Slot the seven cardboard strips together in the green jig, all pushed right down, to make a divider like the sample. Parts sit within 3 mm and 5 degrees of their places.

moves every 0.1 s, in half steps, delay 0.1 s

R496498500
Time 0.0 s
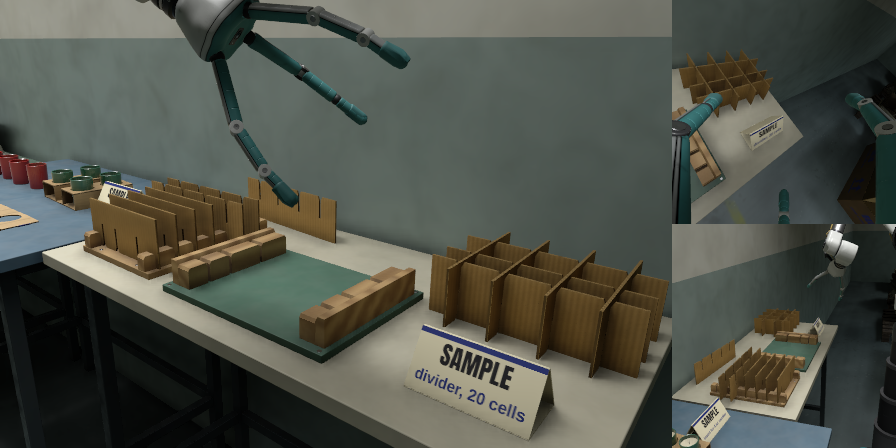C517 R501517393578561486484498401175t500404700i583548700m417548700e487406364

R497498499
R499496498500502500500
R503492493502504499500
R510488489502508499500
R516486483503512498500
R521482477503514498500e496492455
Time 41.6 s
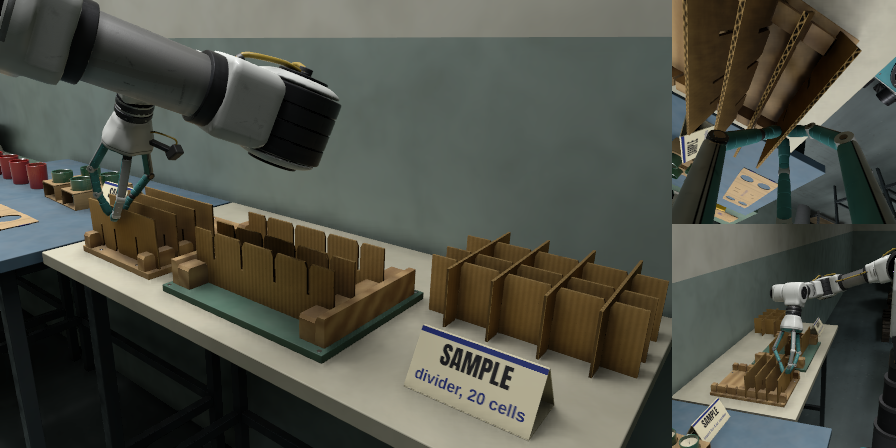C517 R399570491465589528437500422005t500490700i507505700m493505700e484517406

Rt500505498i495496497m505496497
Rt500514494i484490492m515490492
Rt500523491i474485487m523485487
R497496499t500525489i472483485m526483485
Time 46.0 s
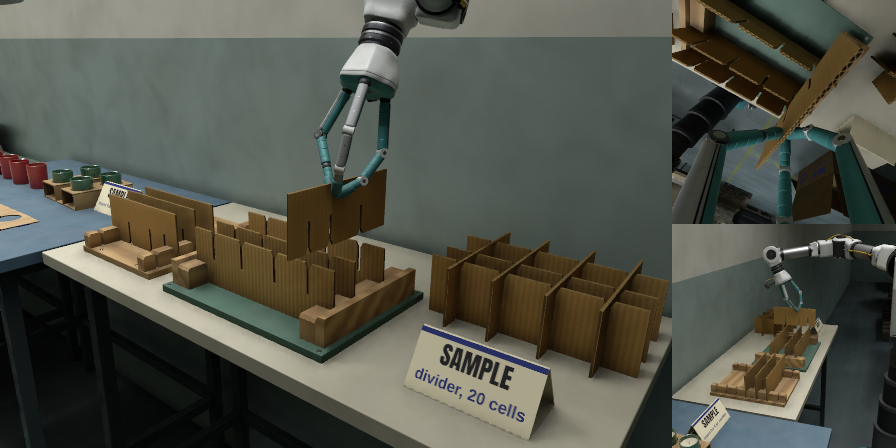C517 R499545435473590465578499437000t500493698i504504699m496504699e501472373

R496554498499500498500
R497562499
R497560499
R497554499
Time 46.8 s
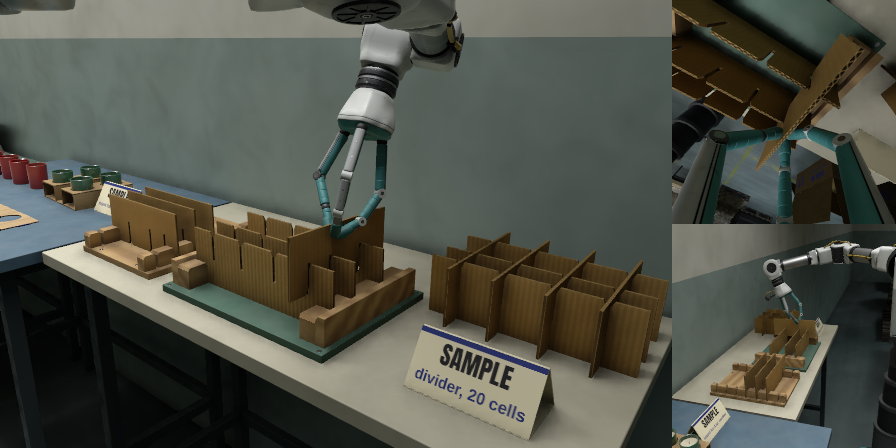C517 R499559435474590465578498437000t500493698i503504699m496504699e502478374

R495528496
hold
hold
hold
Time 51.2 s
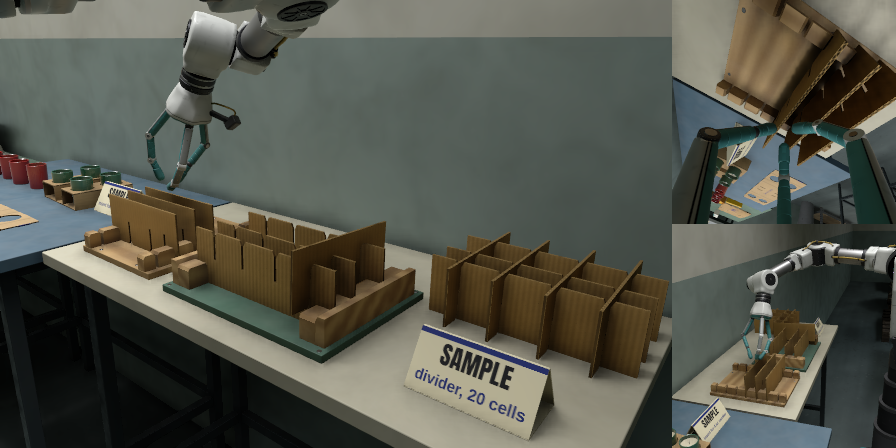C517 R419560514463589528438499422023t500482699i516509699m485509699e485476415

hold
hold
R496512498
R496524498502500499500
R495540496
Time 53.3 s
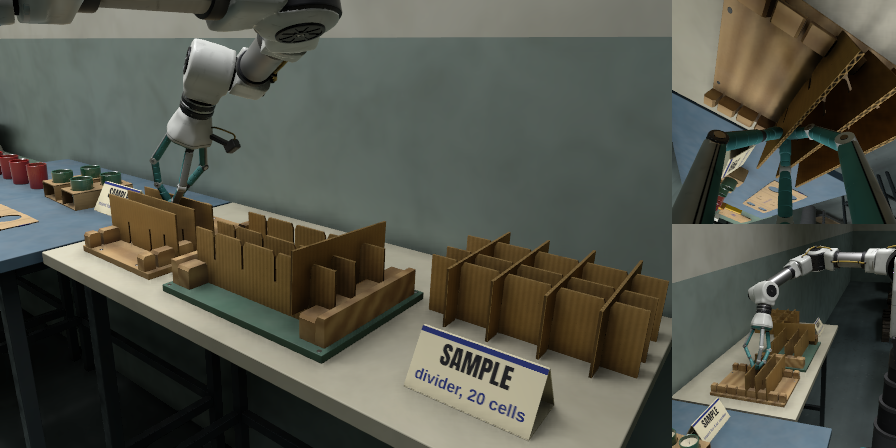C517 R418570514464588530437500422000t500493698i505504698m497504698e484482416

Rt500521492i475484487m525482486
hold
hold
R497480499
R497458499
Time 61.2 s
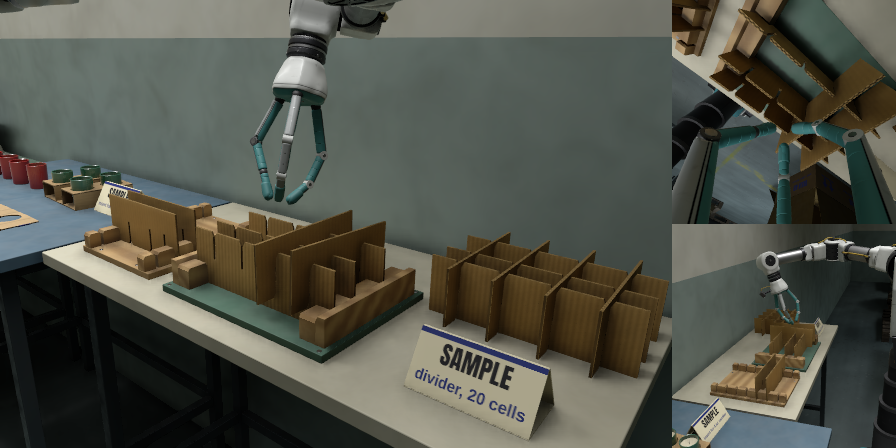C517 R477550452484594469589500454024t500482700i515509700m484509700e499474386

R422502541527456490500e493488519
R422502541526456493500e493492519
R422502541527456495500e493494519
R422502541528458497500
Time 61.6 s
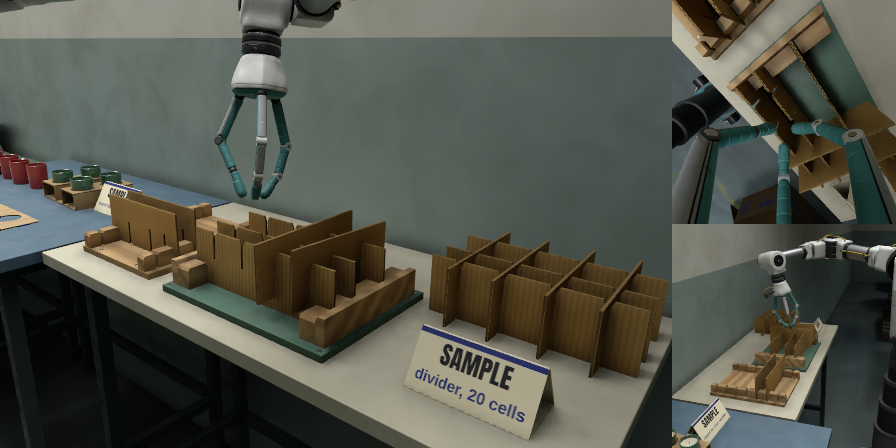C517 R466551459496598480597499476024t500482700i515509700m484509700e497472390

R424504540528456499500
R425502542528456499500
R426502541527456502500
R426502541527458502500
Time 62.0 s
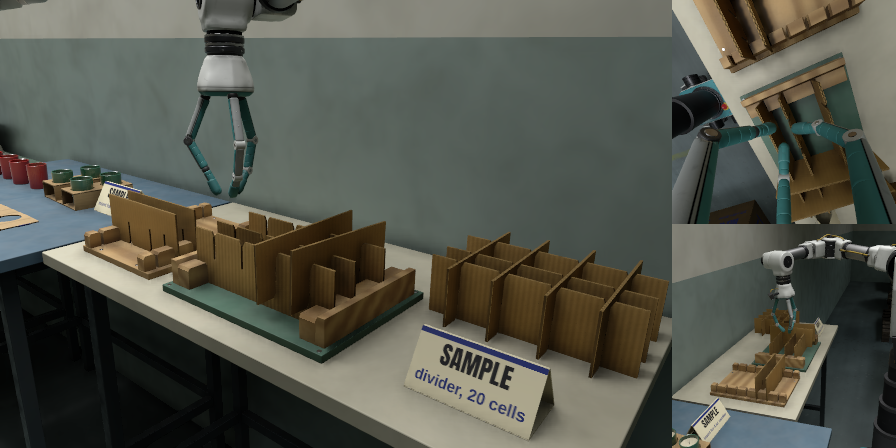C517 R455552467500600494600500499024t500482700i515509700m484509700e496471393

R426504541528458504500
R426504541528456507500
R428504540529456508500
R429504541527456509500
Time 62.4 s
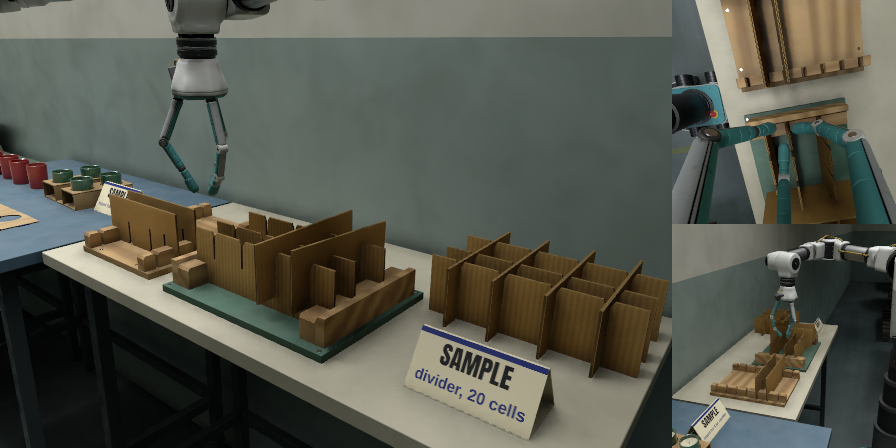C517 R445553473499600506598500519024t500482700i515509700m484509700e495473396

R429504541528458511500e501524502
R429506541526456512500
R430504543525456513500
R432506542523456514500
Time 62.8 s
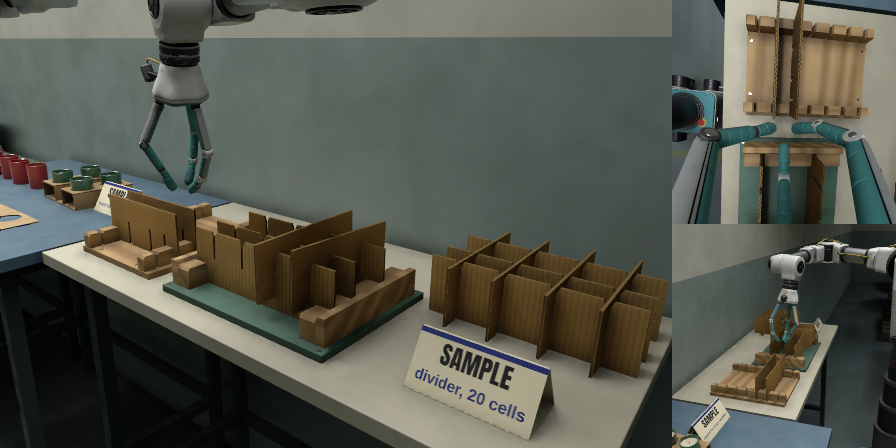C517 R433554481490597521590500543024t500482700i515509700m484509700e495477397

R430510543524458516500
R433512544522458517500
R435518543520460518500
R440522540518462517500
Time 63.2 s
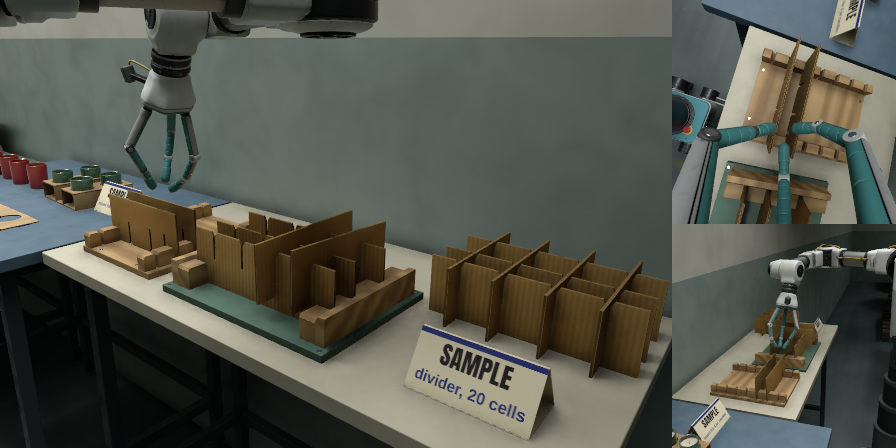C517 R422555488477593528578500563024t500482700i515509700m484509700e494483399

R452530532516470514500
R464532522512478512500
R480524513
hold
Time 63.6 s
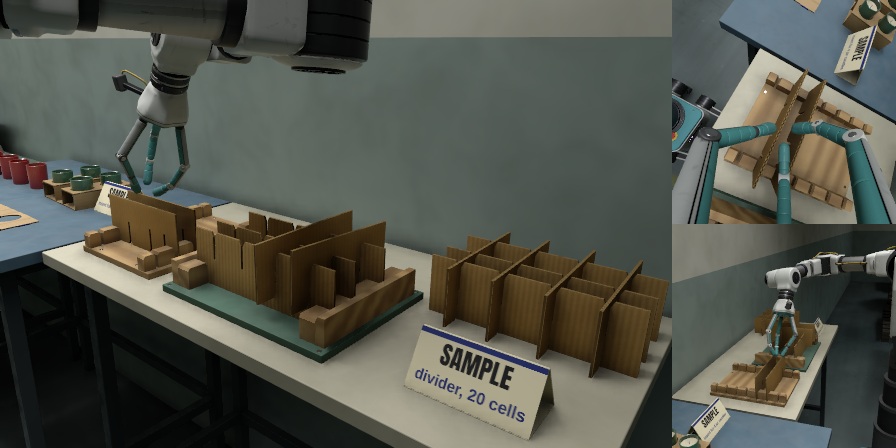C517 R413559494464588531565500576024t500482700i515509700m484509700e493492401

hold
R496500500500498500500
hold
hold
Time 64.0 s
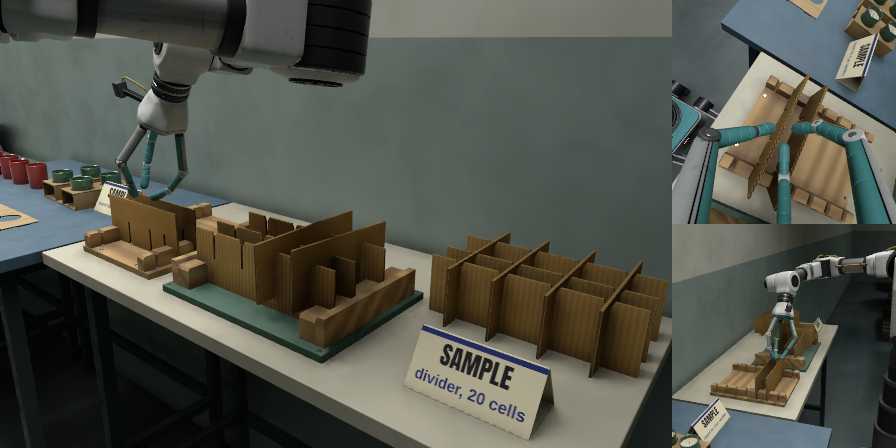C517 R412561495462587531563500577024t500482700i515509700m484509700e493494401

hold
R499512503
R501526506
R501542506
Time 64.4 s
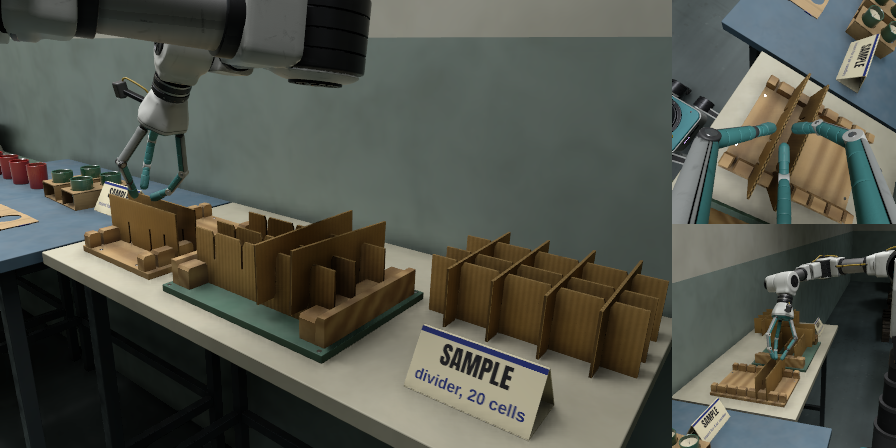C517 R412561495462587531563500578024t500482700i515509700m484509700e492494401

R500548504t500504500i497498500m503498500
R498542501t500504499i497498499m504498499
R496532498t500510497i489493496m512493496
R496518498t500504500i497498500m504498500
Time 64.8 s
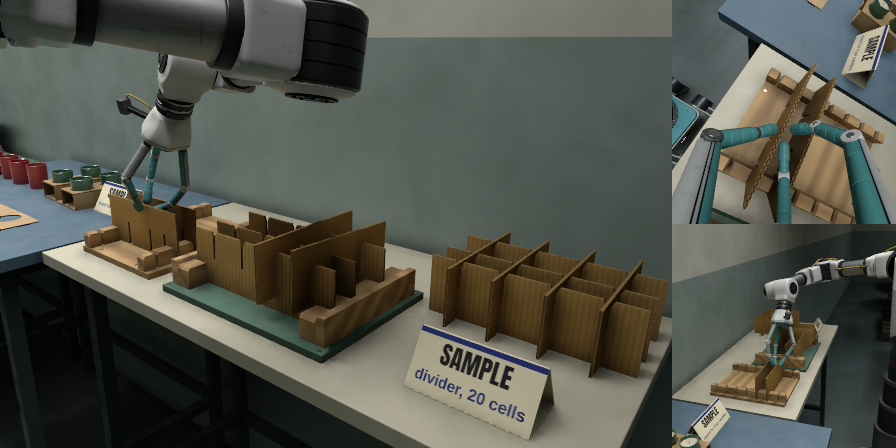C517 R413568496462587531563500578017t500485699i513508699m487507699e492498402

R496510498t500503501i498499501m502499501
Rt500496501i500500502m496502502
Ri497498500
R496500500i496497500
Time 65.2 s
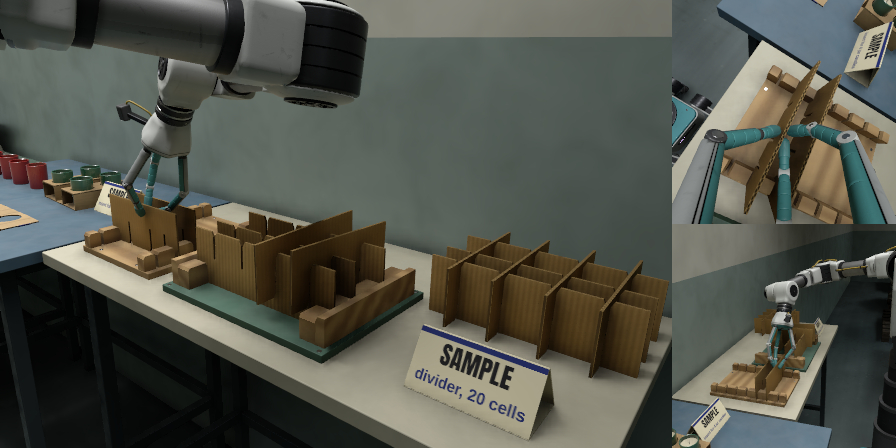C517 R413570495462587531563500578010t500487699i509505699m490506700e492499401

Ri496498500
Ri496498500
Rt500502500i498499499m503498499
R497498499t500511496i488493494m514492494
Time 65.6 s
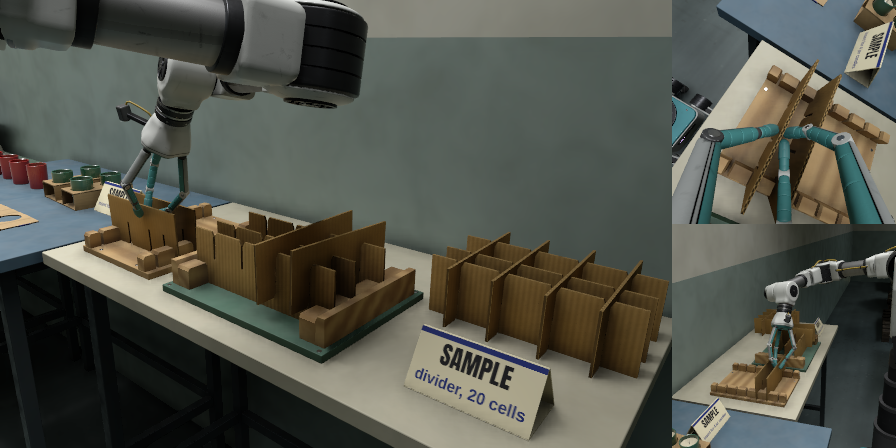C517 R412570495462587531563500578008t500486699i504502699m489506700e492499402

Rt500502500i499499500m502498500
Rt500498501i503501501m502499501
R497488499
R497470499m504498500
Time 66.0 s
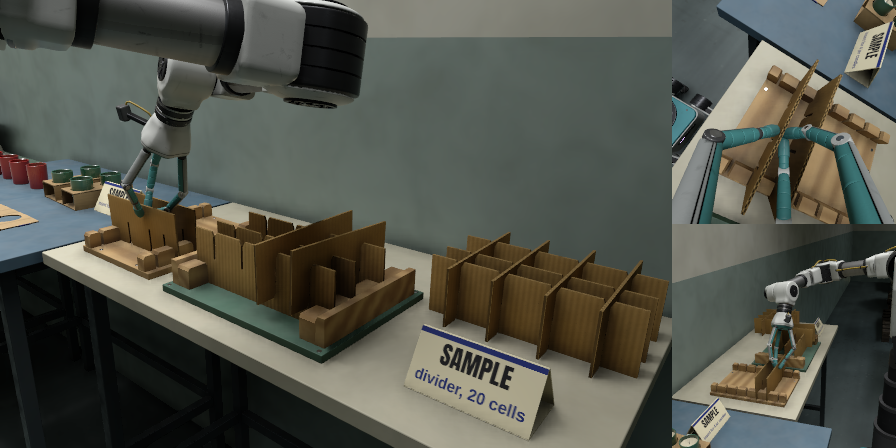C517 R412570495462587531563500578005t500487699i504502699m492504700e492499401

R497440499m505497500e506462501
R497408499t500508497i491495496m509495496e509446499
R501382497502504499500t500517494i480489491m519489491
R508366490500510500500t500504501i496499501m502500500
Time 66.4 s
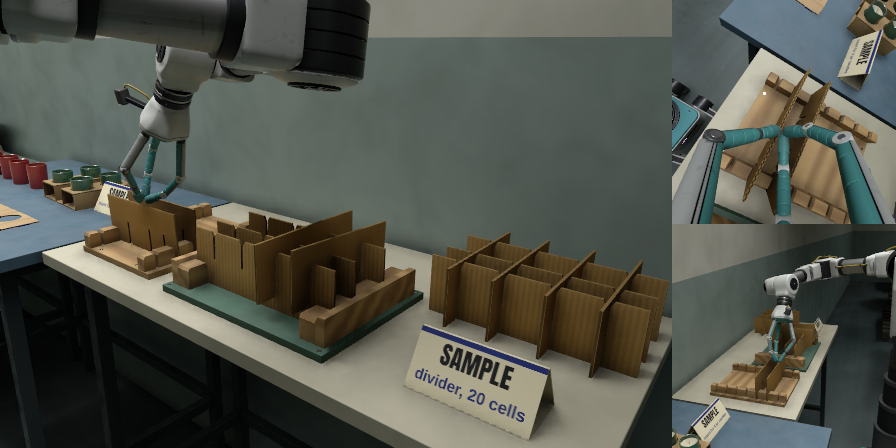C517 R412561495462587531563500578000t500490698i505501699m496501699e492495402

R522378479500522500500i497501501
R538404470500532500500t500502501
R549438461500542500500t500506500m503499499
R557466455500548500500t500506498i492496497m508496497
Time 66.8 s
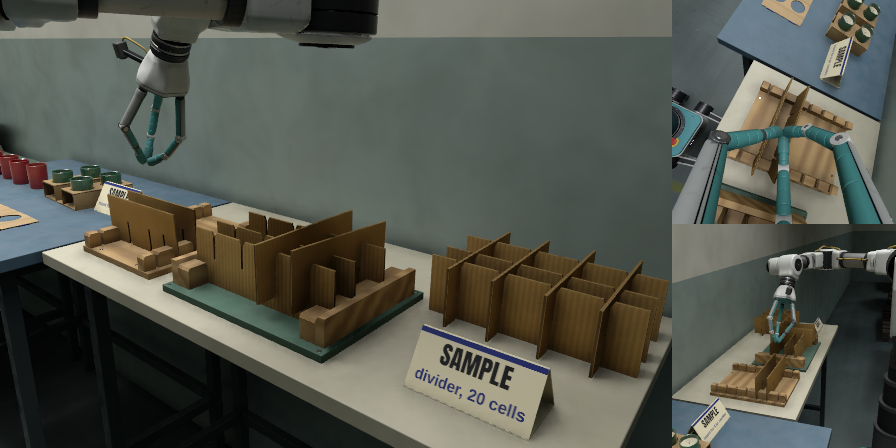C517 R417544493466587535572500570000t500492700i505502701m495502701e495485398

R559486452500550500500t500514494i481489491m519489491
R559496452500550500500t500505498i492495497m509495497
R560500453500550500500i492496497m508496497
R559500454500552500500
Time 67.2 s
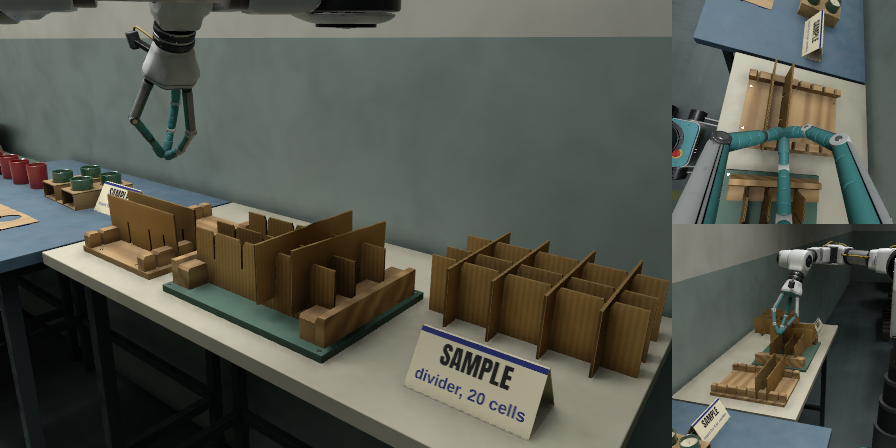C517 R427541486476587543587500549000t500494699i504502700m495502701e499480387

R559502454499552498500t500504498i493496496e516480434
R559502454499552498500m507496496e512478439
R559500454499550498500
R558500457500550500500i493496497m507496497
